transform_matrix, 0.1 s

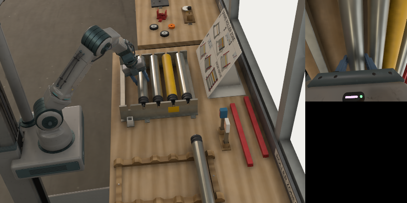R 483 325 62, 33 -2 -94, 94 -6 33, 50. Base. Camera 409 -1333 1367, 5 75 -66, 99 -13 -7
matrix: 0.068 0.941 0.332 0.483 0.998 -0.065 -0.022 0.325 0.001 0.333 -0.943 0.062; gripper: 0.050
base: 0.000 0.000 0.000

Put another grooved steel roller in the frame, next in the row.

matrix: 0.067 0.940 0.333 0.483 0.998 -0.063 -0.021 0.325 0.002 0.334 -0.943 0.062; gripper: 0.060
